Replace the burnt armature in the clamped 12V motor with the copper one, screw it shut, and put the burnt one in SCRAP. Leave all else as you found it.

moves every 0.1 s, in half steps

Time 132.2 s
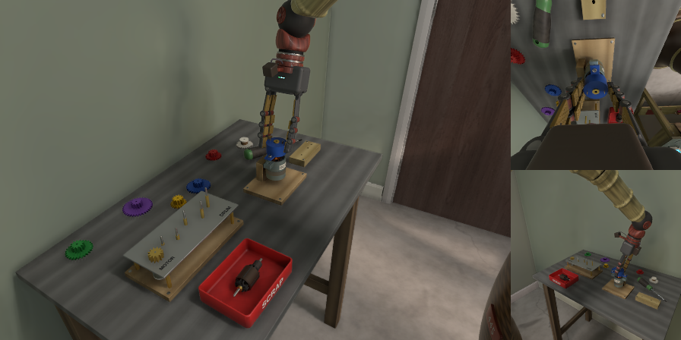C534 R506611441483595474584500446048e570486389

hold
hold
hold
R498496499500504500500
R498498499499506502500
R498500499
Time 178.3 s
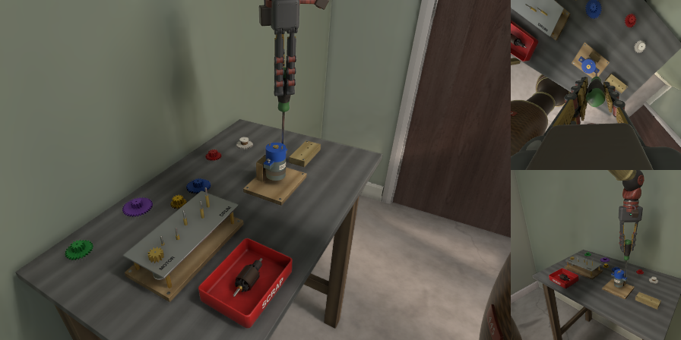C534 R509576447500600499498501600032e573464376

R501500498502622501500
R500502500502622501500
R502502501502622501500
R502502501502622501500
R503500500502622501500
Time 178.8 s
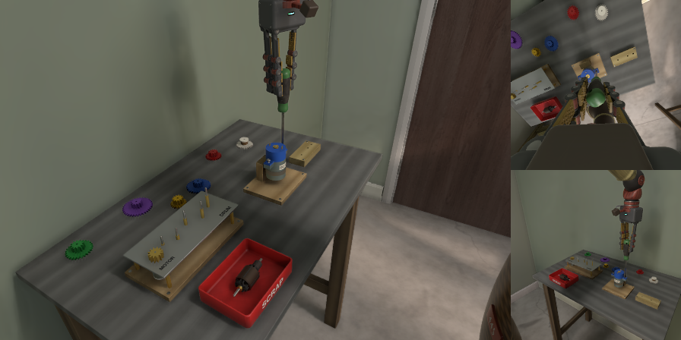C534 R509577448500600499586501552032e573465376

R503500500500622500500
R503500500500622500500
R503500500500622500500
R504500498501622498500
R505500497501622498500
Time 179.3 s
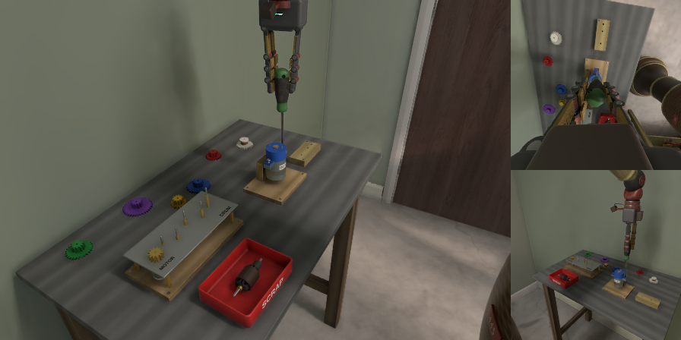C534 R509577448500600499588500452032e573465376

R505500497501622498500
R505500497500622500500
R505500497500622500500
R504500495500622500500
R504500495501622498500
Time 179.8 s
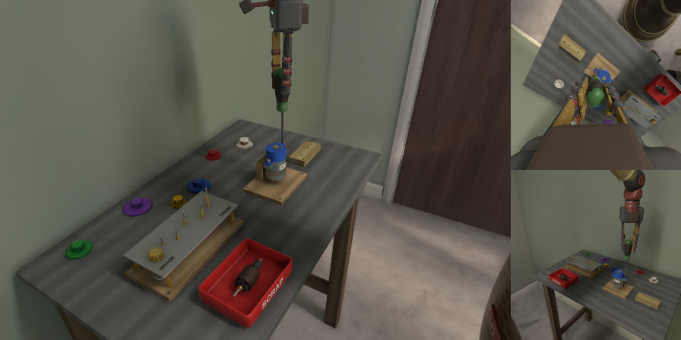C534 R510577448499600500502500400032e574464376

R502500494500622500500
R504500493500614500500
R502500494500576500500
hold
hold
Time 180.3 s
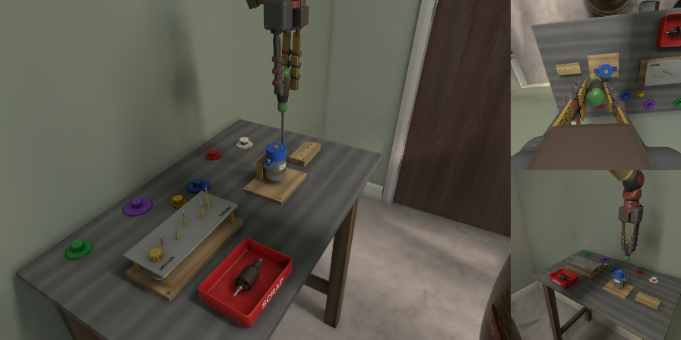C534 R510577448500600500442500419032e574464375

hold
hold
R503492497
R503486497500492500500
R503484497500458500500
R501488498500418500500
